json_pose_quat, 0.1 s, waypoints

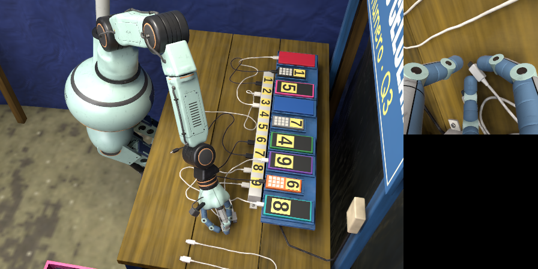R 220 -639 19, 21 -52 -83, -24 79 -56, 21, tips 0 -19 147, 16 8 146, -16 9 147. Base. Camera 81 -1226 1232, 8 61 -78, 99 -15 -1
{"arm": {"position": [0.220, -0.639, 0.019], "rotation": [0.066, -0.146, 0.944, -0.287], "gripper": 0.021, "thumb": [0.000, -0.019, 0.147], "index": [0.016, 0.008, 0.146], "middle": [-0.016, 0.009, 0.147]}, "base": [0.000, 0.000, 0.000]}

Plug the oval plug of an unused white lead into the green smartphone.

{"arm": {"position": [0.217, -0.639, 0.018], "rotation": [0.052, -0.137, 0.946, -0.290], "gripper": 0.024, "thumb": [0.000, -0.020, 0.147], "index": [0.019, 0.011, 0.147], "middle": [-0.016, 0.010, 0.147]}}
